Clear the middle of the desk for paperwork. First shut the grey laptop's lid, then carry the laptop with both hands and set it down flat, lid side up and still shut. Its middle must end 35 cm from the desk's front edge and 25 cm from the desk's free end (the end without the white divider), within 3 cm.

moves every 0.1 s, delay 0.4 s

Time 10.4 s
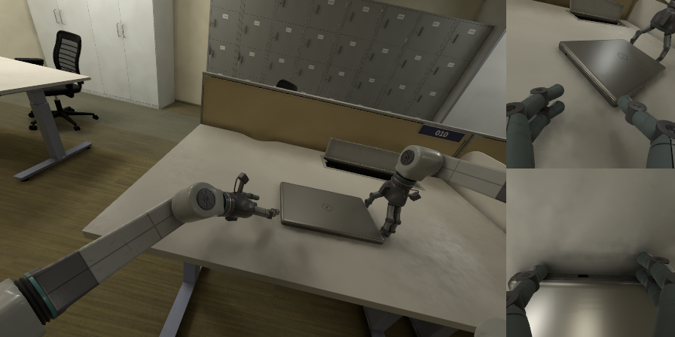C532 R626609381495600500503500400111t500436646i512564647m488565646e634531288 L530604365574541553565474429066t500543646i512460647m488460647e435583255

R482498505501494501500t500499500m500500501 L504500499
R485498504501495501500 L505500499
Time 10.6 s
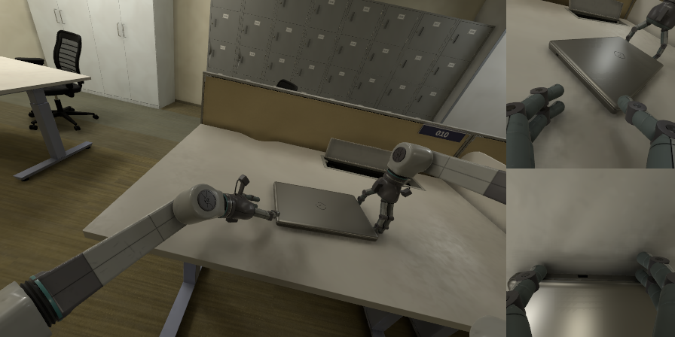C532 R622609382495600499508500400112t500435646i512564647m488564646e633532290 L530604365574541553565474429066t500543646i512460647m488460647e436583255

R490499501500496501500
hold
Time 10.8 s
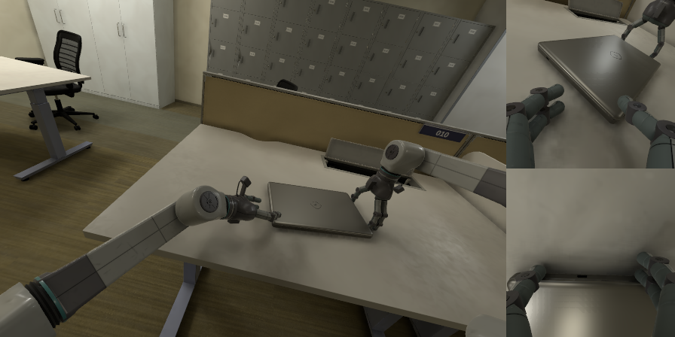C532 R619609384496600499512499401112t500435646i512564647m488564646e633533292 L531605365574541553565474429066t500543646i512460647m488460647e437583255

hold
R497498498
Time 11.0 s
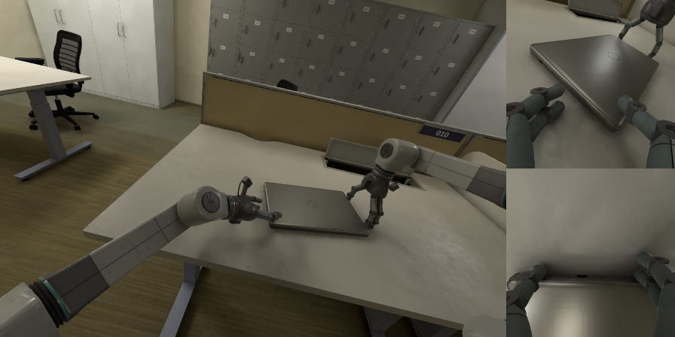C532 R615609386495600499516500401112t500435646i512564647m488564647e632534293 L533606366574541553565474429066t500543646i512460647m488460647e438583255

hold
hold
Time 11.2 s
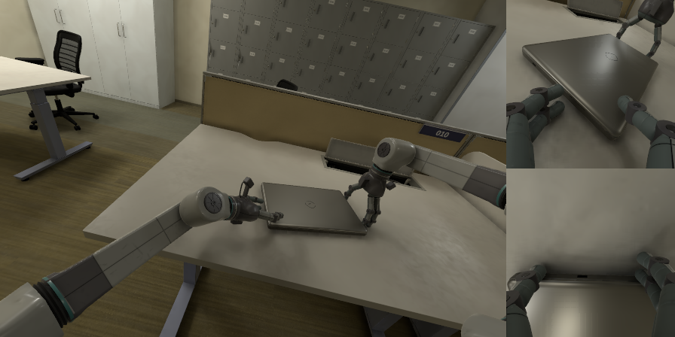C532 R615610386495600499517500401112t500435646i512564647m488564647e632535294 L533606366574541553565474429066t500543646i512460647m488460647e438583255

Rm500500499
R498498498t500500499 L500498497
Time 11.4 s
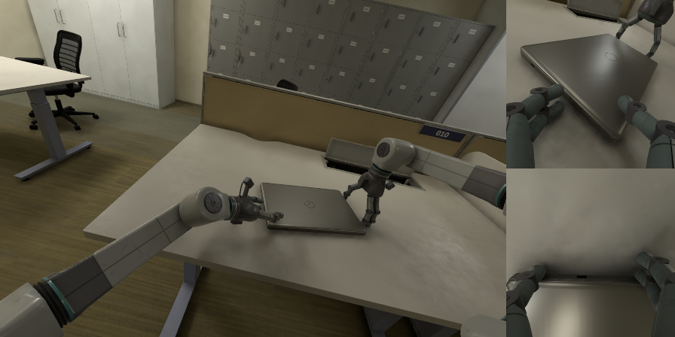C532 R614609386495600499517500401112t500434646i512564647m488564647e632535294 L533606366574541553565474429066t500543646i512460647m488460647e438583255

hold
hold
Rm500501500
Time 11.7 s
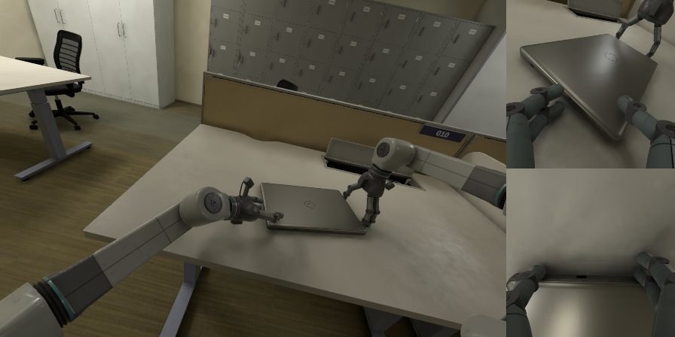C532 R614610386495600499517500401112t500434646i512564647m488563647e632535294 L533606366574541553565474429066t500543646i512460647m488460647e438583255

hold
R498498498500500500500t500501501 L498498501
